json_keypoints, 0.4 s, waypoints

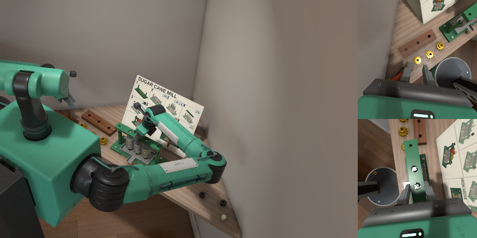R 556 -2 145, -1 40 -92, 100 1 0, 37. L 515 367 171, 29 -30 -91, -71 -71 0, 29. Base. Camera -395 -699 1443, 63 33 -71, 54 -84 8
{"right": {"points": [557.0, -50.2, 255.0, 527.8, -2.3, 145.1, 584.8, -1.6, 145.1]}, "left": {"points": [480.1, 403.3, 280.3, 498.1, 350.3, 171.4, 532.6, 384.7, 171.2]}, "base": [0.0, 0.0, 0.000]}

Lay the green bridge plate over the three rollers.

{"right": {"points": [556.8, -50.6, 245.3, 532.8, -2.7, 135.4, 579.8, -1.9, 135.5]}, "left": {"points": [479.7, 402.7, 281.2, 497.7, 349.8, 172.3, 532.2, 384.2, 172.2]}}
